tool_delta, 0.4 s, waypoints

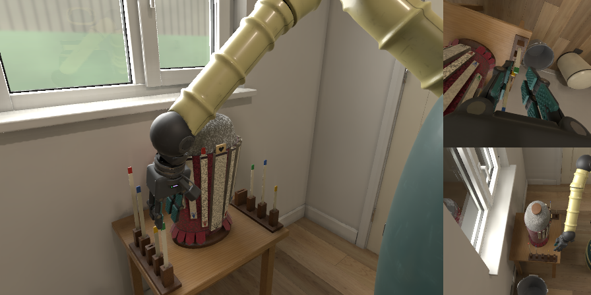R -138 376 550, -19 95 25, -79 0 -61, 30. Base. Camera 627, 0 35 94, 100 0 0

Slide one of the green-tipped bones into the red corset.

R514498539500500500495 B501500500
